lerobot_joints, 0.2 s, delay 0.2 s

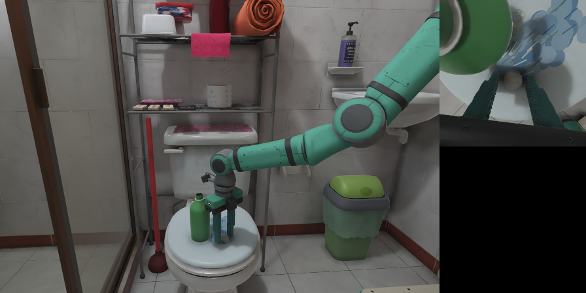R joints -1 31 47 47 -24 -72 -160, 610 -211 24, -1 0 -100, -81 -59 1, 46. Camera 687 535 572, -8 -96 -29, -100 8 0
{"j1.pos": -1.0, "j2.pos": 31.3, "j3.pos": 47.4, "j4.pos": 47.5, "j5.pos": -24.1, "j6.pos": -71.6, "j7.pos": -159.8, "grip.pos": 36}

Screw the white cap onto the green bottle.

{"j1.pos": -0.2, "j2.pos": 31.5, "j3.pos": 47.1, "j4.pos": 45.7, "j5.pos": -24.4, "j6.pos": -70.1, "j7.pos": -159.5, "grip.pos": 36}
